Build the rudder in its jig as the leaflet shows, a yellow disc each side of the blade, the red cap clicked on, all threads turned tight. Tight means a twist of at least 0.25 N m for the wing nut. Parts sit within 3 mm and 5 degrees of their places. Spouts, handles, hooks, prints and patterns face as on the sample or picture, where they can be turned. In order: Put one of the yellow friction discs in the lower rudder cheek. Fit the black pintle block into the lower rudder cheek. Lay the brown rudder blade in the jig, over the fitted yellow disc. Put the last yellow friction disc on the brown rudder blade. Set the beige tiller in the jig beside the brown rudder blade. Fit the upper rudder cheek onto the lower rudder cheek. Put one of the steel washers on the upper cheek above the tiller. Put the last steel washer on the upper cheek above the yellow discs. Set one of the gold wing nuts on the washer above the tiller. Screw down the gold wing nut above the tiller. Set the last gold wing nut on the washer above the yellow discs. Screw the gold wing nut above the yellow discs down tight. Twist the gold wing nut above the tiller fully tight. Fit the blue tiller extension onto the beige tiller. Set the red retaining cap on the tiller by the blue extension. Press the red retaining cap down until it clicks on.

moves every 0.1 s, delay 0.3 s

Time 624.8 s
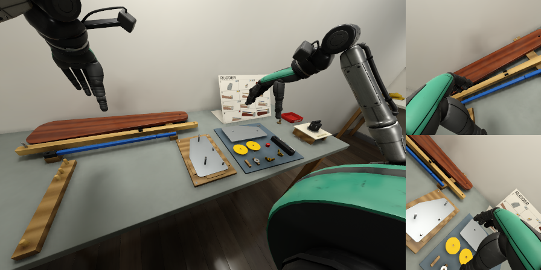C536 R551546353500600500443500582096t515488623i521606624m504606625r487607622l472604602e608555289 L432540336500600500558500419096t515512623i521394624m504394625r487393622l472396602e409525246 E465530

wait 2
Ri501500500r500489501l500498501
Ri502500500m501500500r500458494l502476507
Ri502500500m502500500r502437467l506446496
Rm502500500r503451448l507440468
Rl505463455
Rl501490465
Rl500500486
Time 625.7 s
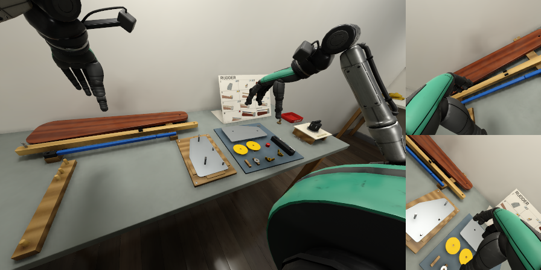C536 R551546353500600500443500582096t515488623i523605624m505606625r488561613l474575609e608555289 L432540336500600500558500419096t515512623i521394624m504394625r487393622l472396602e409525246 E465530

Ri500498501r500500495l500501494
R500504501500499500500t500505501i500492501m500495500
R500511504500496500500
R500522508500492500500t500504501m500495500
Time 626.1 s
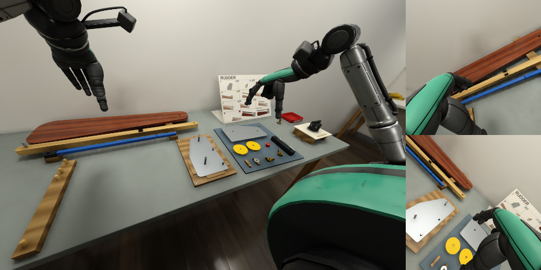C536 R551546353500600500443500582096t515488623i523606624m506606625r490540571l478538564e608555289 L432540336500600500558500419096t515512623i521394624m504394625r487393622l472396602e409525246 E465530

R501533513500488500500t500505501i501498500m500495500
R501542516500485500500t500505500m500495500
R501548518500484500500t500510502i500496501r500500499l500500499
R501551519501483500500t500501500i500499500r500501500l501500500
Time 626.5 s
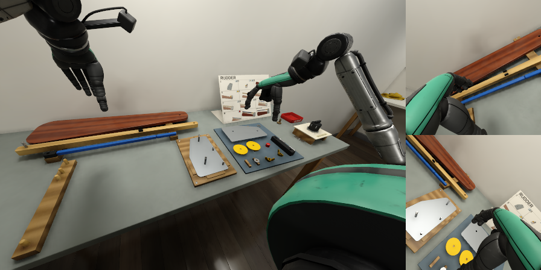C536 R551551354500600500438500578092t515493624i523597625m506601625r490540566l479539560e608557288 L432540336500600500558500419096t515512623i521394624m504394625r487393622l472396602e409525247 E465530

R501551519501482500500i500501500e500501499
R500548518501483500500t500497499e500496503
R500544517501485500500
R501535513500488500500
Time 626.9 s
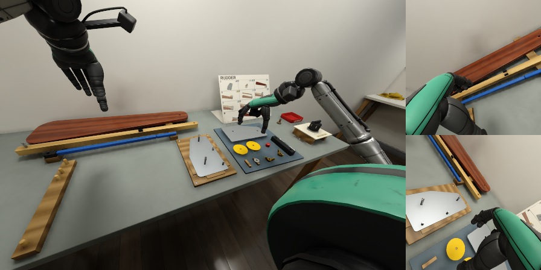C536 R551569361500600499423500564081t515500625i524595626m506597625r490540566l478539559e608562285 L432540336500600500558500419096t515512623i521394624m504394625r487393622l472396602e409525246 E465530

R501523509500492500500
R500512505501495500500
R500504502
hold
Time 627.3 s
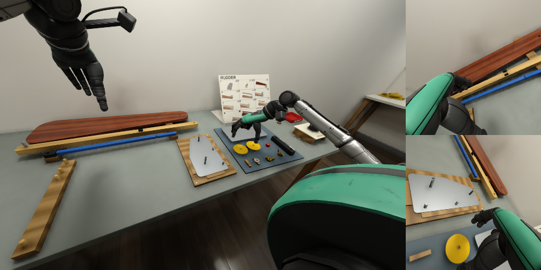C536 R551590369500600499409500541084t515497625i524597626m506597625r490541566l479539560e608559288 L432540336500600500558500419096t515512623i521394624m504394625r487393622l472396602e409525246 E465530

hold
hold
R500500499
R500504499
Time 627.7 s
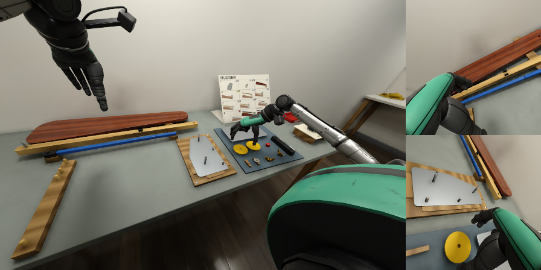C536 R552594371500600500407500537084t515497625i524597626m506597625r490541566l479539560e607559289 L432540336500600500558500419096t515512623i521394624m504394625r487393622l472396602e409525246 E465530

R500509499
R500516500
R500521500
R500522500
R499519500
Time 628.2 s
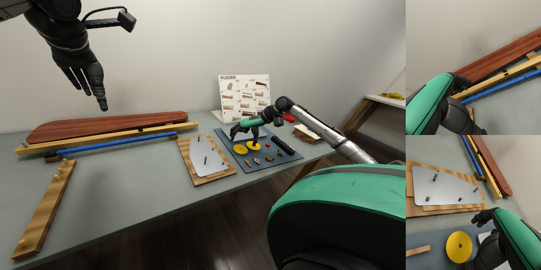C536 R551595370500600500407500537084t515497625i524597626m506597625r490541566l479539560e607559289 L432540336500600500558500419096t515512623i521394624m504394625r487393622l472396602e409525246 E465530

R500514500e501499499
R500509500
R500505500
R500503499
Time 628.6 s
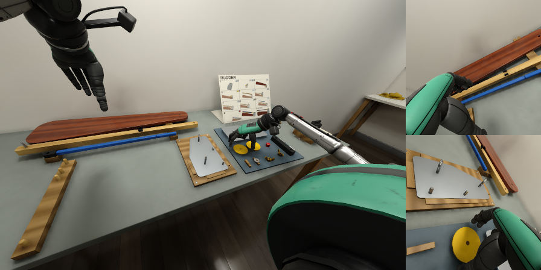C536 R551604370500600500407500537084t515497625i524597626m506597625r490541566l479539560e607561288 L432540336500600500558500419096t515512623i521394624m504394625r487393622l472396602e409525246 E465530

hold
hold
hold
R500499500t500505500i500496500m501494500
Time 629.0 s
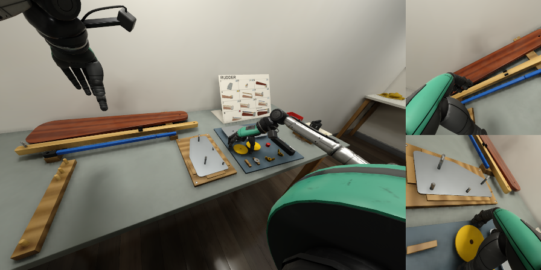C536 R551608371500600500407500537084t515497625i524597626m506597625r490541566l479539560e607560288 L432540336500600500558500419096t515512623i521394624m504394625r487393622l472396602e409525246 E465530

R500499501t500511500i500490500m501489500
Ri500490500m500490500
Rt500503500i500499500m500499500r500500499
Ri500501500m500498500
Rt499500500m500499500
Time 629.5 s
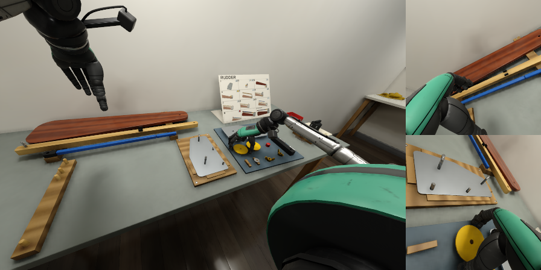C536 R551608370500600500407500537078t515500625i524594626m506593625r490541566l479539560e607560288 L432540336500600500558500419096t515512623i521394624m504394625r487393622l472396602e409525246 E465530

R499499500t500505500i500497500m500496500l500500499
Rt500510500i499495500m500495500r500500497l500500497
R500499500
Rt500509499i500495499m500494499r500500497l501500497
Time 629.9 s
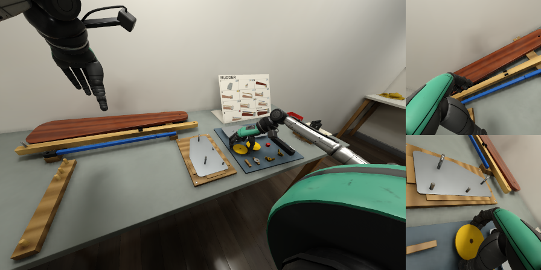C536 R551608371500600500407500537067t515506625i524589626m506587625r490541566l479539560e607560288 L432540336500600500558500419096t515512623i521394624m504394625r487393622l472396602e409525246 E465530

Ri500494499m500495499r500500497l501500498
Rt500505500i500496500l500500498
R500499499t500502500i500498500m500498500r500500497l500500498
R500498499t500501500m500499500r499501498l500501499
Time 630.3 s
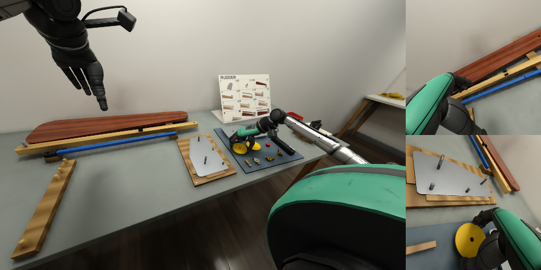C536 R551607371500600500407500537058t515511624i524586625m506583625r490540562l479539556e607560288 L432540336500600500558500419096t515512623i521394624m504394625r487393622l472396602e409525246 E465530

R501495500t500501500i500499500m499500500r499501500l500501500
R501492500t501501500r500501502l500500502
R499487500t501500500m500501500r500500503
R498480499l500500502
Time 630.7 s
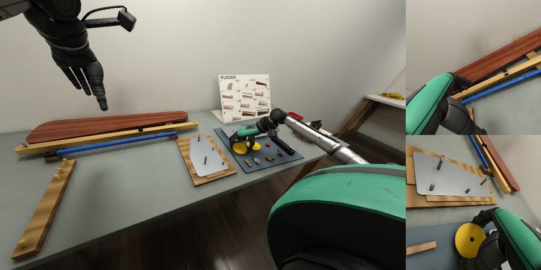C536 R551607371500600500407500537059t515510624i524586625m507583625r490541559l479540554e607560288 L432540336500600500558500419096t515512623i521394624m504394625r487393622l472396602e409525246 E465530

R494476496r500499502l500500502
R486475491500501500500
R476480485500502500500i500499500r500500502
R466487478500502500500l501500501
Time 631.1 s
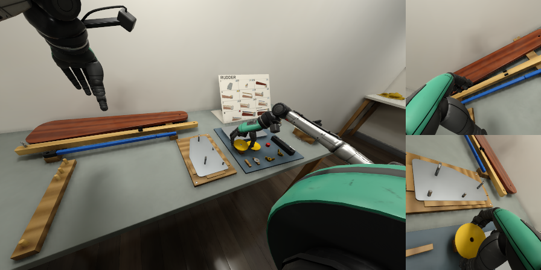C536 R551600370500600500407500537061t515509624i524586625m506583625r490541562l478540556e607560288 L432540336500600500558500419096t515512623i521394624m504394625r487393622l472396602e409525246 E465530

R460492474500502500500e502497498
R457495472499503500500e501494501
R455496471499503501500e500493504
R455496471500503501500e499489508
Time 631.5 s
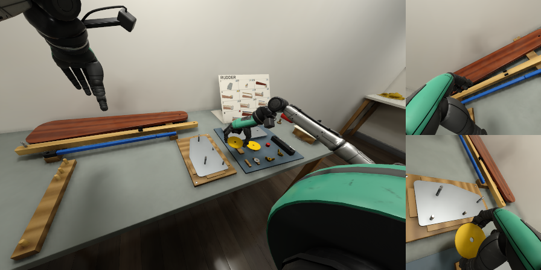C536 R539593363500600501408500540061t515509624i524586625m506584625r490541564l479540558e607560288 L432540336500600500558500419096t515512623i521394624m504394625r487393622l472396602e409525246 E465530

R458500473
R462502477500502501500
R471504483
R481506489
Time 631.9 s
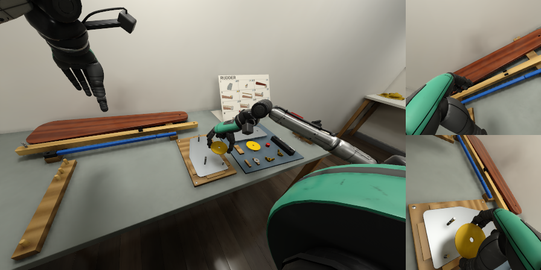C536 R520592350500600500410500544061t515509624i524586625m506584625r490541565l479540558e607556290 L432540336500600500558500419096t515512623i521394624m504394625r487393622l472396602e409525247 E465530

R489505494
hold
hold
hold
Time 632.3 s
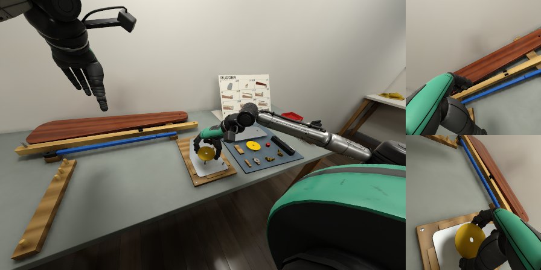C536 R509593344500600500411500545061t515509624i524586625m506584625r490541565l479540558e606550295 L432540336500600500558500419096t515512623i521394624m504394625r487393622l472396602e409525246 E465530

R503501499
R505503499
R504503499
R503502499
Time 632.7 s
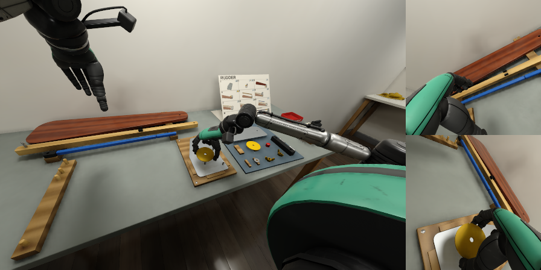C536 R508594343499600500411500545061t515509624i524586625m506584625r490541565l479540558e605550296 L432540336500600500558500419096t515512623i521394624m504394625r487393622l472396602e409525246 E465530

hold
R500500500
hold
hold
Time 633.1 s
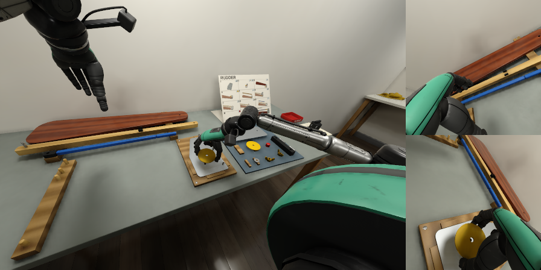C536 R510595343499600500411499545061t515509624i524586625m506584625r490541565l479540558e606552294 L432540336500600500558500419096t515512623i521394624m504394625r487393622l472396602e409525246 E465530

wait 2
R500500500
R500501500
R499501500
R499501501
R500502501
R500502501
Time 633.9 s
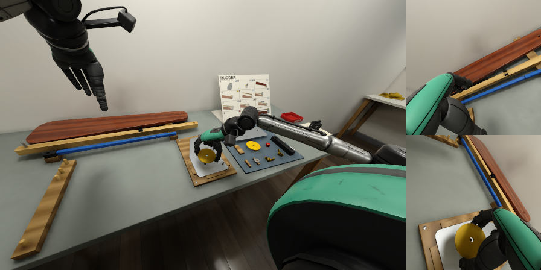C536 R509596343499600500411499545061t515509624i524586625m506584625r490541565l479540558e606552294 L432540336500600500558500419096t515512623i521394624m504394625r487393622l472396602e409525246 E465530

R500502501
hold
R500501500
R500502500
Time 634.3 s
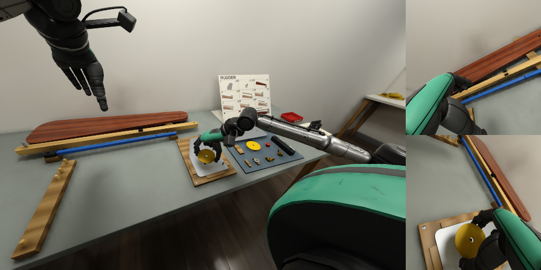C536 R509596343499600500411500545061t515509624i524586625m506584625r490541565l479540558e606551294 L432540336500600500558500419096t515512623i521394624m504394625r487393622l472396602e409525246 E465530

hold
hold
hold
R500500499
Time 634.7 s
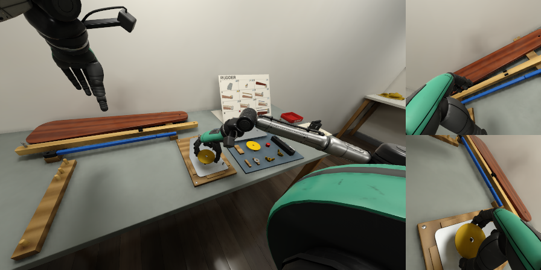C536 R509597344499600500411499545061t515509624i524586625m506584625r490541565l479540558e606551294 L432540336500600500558500419096t515512623i521394624m504394625r487393622l472396602e409525246 E465530

R500501499
R500502500
R500504500
R500505499
R500506499
R500506500m500501500
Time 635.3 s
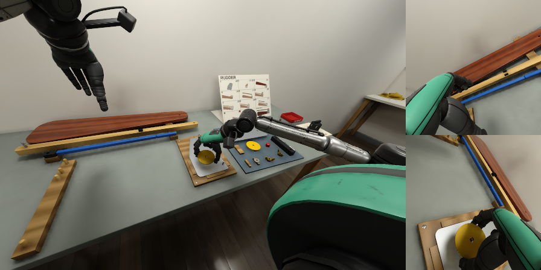C536 R509598344499600500411499545061t515509624i524586625m506584625r490541565l479540558e606551294 L432540336500600500558500419096t515512623i521394624m504394625r487393622l472396602e409525246 E465530

R500506500
R500506500t500499500m500502500r500500501l500499501
R500506500m500501500
R500506500
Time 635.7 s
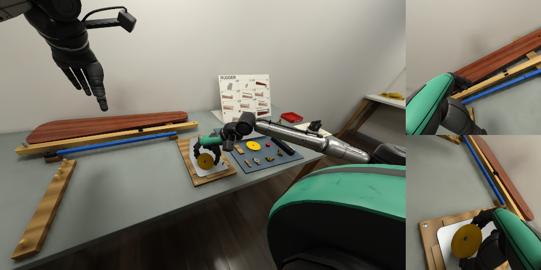C536 R509601344499600500411500545060t515509624i524585625m506584625r490541565l479540558e606551294 L432540336500600500558500419096t515512623i521394624m504394625r487393622l472396602e409525246 E465530

R500506500r500500501
R500506500
R500505499
R500503499
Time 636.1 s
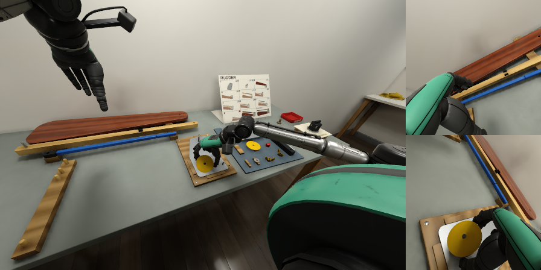C536 R509604344499600500411500545061t515509624i524585625m506585625r490541566l479539559e606551294 L432540336500600500558500419096t515512623i521394624m504394625r487393622l472396602e409525246 E465530

R500502500
hold
hold
hold
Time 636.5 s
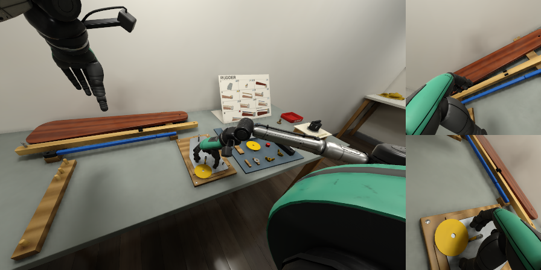C536 R509606343499600500411499545061t515508624i524585625m506585625r490540566l479539559e606551294 L432540336500600500558500419096t515512623i521394624m504394625r487393622l472396602e409525246 E465530

Rt500494500i500505500m500506500
Rt499487500i500511500m500514500
Rt500485499m500515500
Rt500490499m500512500
Rt500499500m500508500
R500501500500500499500t500503500m500504500
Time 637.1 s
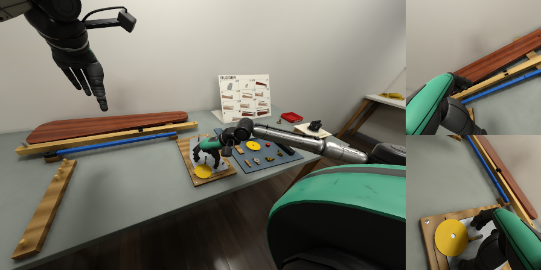C536 R509606344499600500411499545067t515506624i524588625m506588625r490540566l479539559e606551295 L432540336500600500558500419096t515512623i521394624m504394625r487393622l472396602e409525247 E465530

Rm500501500
Rt500502500m500499500
Rm500498501
Rm500497501
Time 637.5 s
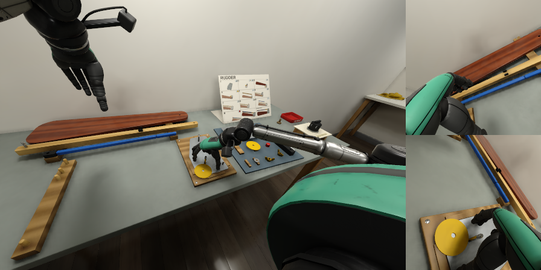C536 R509606344499600500411499545089t515494624i524596625m506602625r490540566l479539559e606551295 L432540336500600500558500419096t515512623i521394624m504394625r487393622l472396602e409525247 E465530

R500499499m500496501
R500497499m500495501
R500491500
R500482500
R500474500
R500469500m500500499
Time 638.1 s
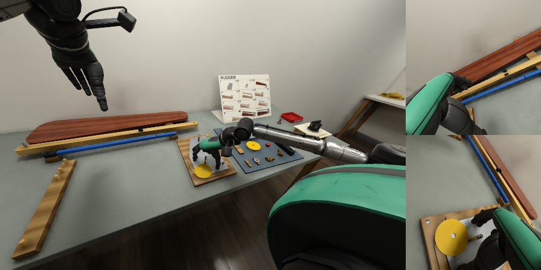C536 R509605343500600500411500545085t515497624i524596625m506598626r490540566l479539559e606551295 L432540336500600500558500419096t515512623i521394624m504394625r487393622l472396602e409525246 E465530

R500471500
R500479499
R499488499
R500495500
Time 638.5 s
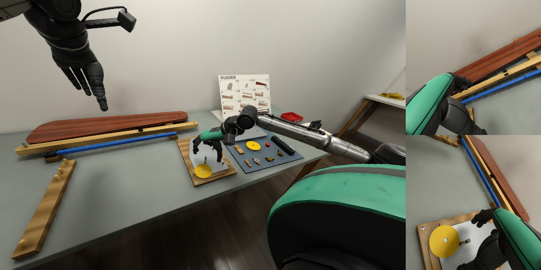C536 R509594344500600500411500545084t515497624i524596625m506596625r490540566l479539559e606552295 L432540336500600500558500419096t515512623i521394624m504394625r487393622l472396602e409525246 E465530

hold
hold
hold
R496501499500499501500
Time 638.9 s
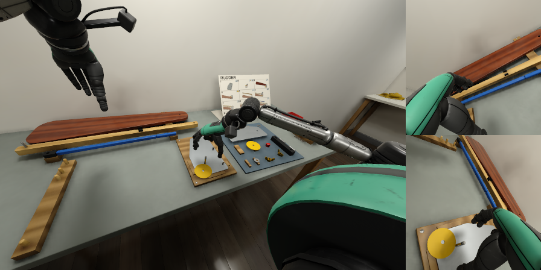C536 R509589343500600500411500545084t515497624i524596625m506597625r490540566l479539559e605551295 L432540336500600500558500419096t515512623i521394624m504394625r487393622l472396602e409525246 E465530

R492502497501498502500
R486503495501495503500
R481505493501493504500
R478507492502492504500
R477509491502492504500
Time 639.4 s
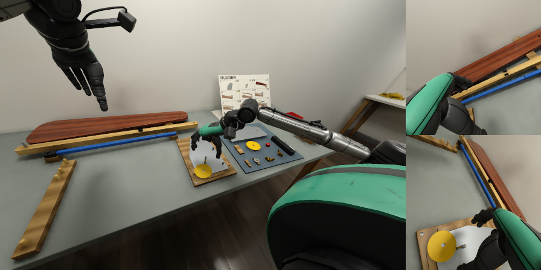C536 R507590343498600501410498543084t515497624i524596625m506597625r490540566l479539559e605550296 L432540336500600500558500419096t515512623i521394624m504394625r487393622l472396602e409525246 E465530

R481512493501494504500
R487515495501496503500
R493517497501498502500
R498518499
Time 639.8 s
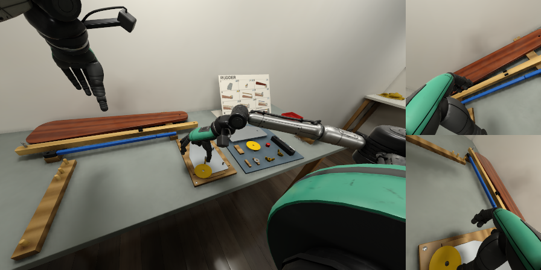C536 R497593339492600503406492532084t515497624i524596625m506597625r490540566l479539559e603544300 L432540336500600500558500419096t515512623i521394624m504394625r487393622l472396602e409525246 E465530

R500516500
R500513500
R500509500
R500505500500499500500
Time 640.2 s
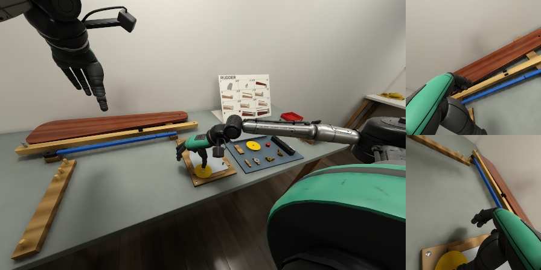C536 R494601338490599503405490529084t515497624i524596625m506597625r490540566l479539559e600540303 L432540336500600500558500419096t515512623i521394624m504394625r487393622l472396602e409525246 E465530

R500503499
R500503499500500500500
hold
Rt501501501
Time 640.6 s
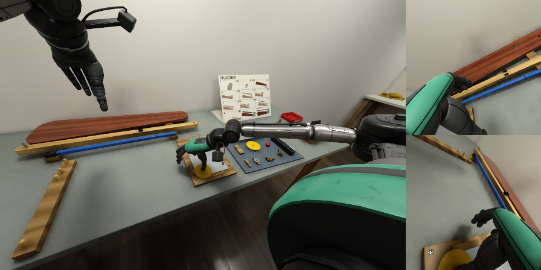C536 R494604339490599503405490529084t515497624i524596625m506597625r490540566l479539559e599538304 L432540336500600500558500419096t515512623i521394624m504394625r487393622l472396602e409525246 E465530

R501502500
hold
hold
Rt501502500
hold
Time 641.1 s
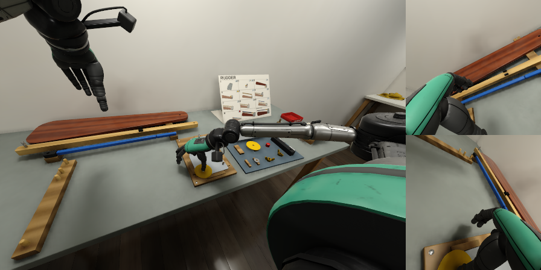C536 R494604339491600503405490529085t514497624i524596625m506597625r490540566l479539559e599538305 L432540336500600500558500419096t515512623i521394624m504394625r487393622l472396602e409525247 E465530

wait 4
Rt502502500
hold
Rt502502501
hold
hold
hold
R500502498t501501500
R499502497
